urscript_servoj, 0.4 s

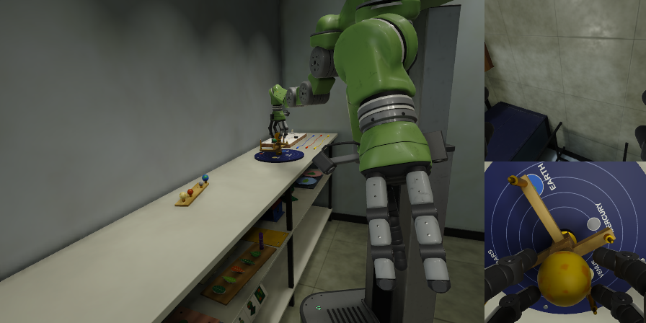R joints 80 47 23 29 137 125 -66, 181 -790 128, 0 0 -100, -53 85 0, 47, tips 19 -31 147, 18 32 147, -18 31 146, -18 -31 147. L joints 60 -7 73 63 122 128 125, 293 673 247, 4 50 -87, -54 -72 -44, 126, tips 18 74 147, 18 -74 147, -18 -74 147, -18 74 147. Torso joints 693. Base. Camera 470 925 437, -3 -97 -25, -100 5 -7
servoj([1.4041, 0.8240, 0.4089, 0.5116, 2.3836, 2.1748, -1.1477]) # right
rq_move(160) # right
set_thumb([0.019, -0.031, 0.147]) # right
set_index([0.018, 0.032, 0.147]) # right
set_middle([-0.018, 0.031, 0.146]) # right
set_ring([-0.018, -0.031, 0.147]) # right
servoj([1.0514, -0.1211, 1.2814, 1.1027, 2.1309, 2.2273, 2.1891]) # left
rq_move(0) # left
set_thumb([0.018, 0.074, 0.147]) # left
set_index([0.018, -0.074, 0.147]) # left
set_middle([-0.018, -0.074, 0.147]) # left
set_ring([-0.018, 0.074, 0.147]) # left
set_torso([0.693])
set_base([0.000, 0.000, 0.0000])

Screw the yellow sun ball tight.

servoj([1.4009, 0.8079, 0.4994, 0.4018, 2.4077, 2.1205, -2.0388]) # right
rq_move(179) # right
set_thumb([0.019, -0.028, 0.147]) # right
set_index([0.018, 0.028, 0.147]) # right
set_middle([-0.018, 0.029, 0.146]) # right
set_ring([-0.018, -0.029, 0.147]) # right
set_base([0.000, 0.000, -0.0001])
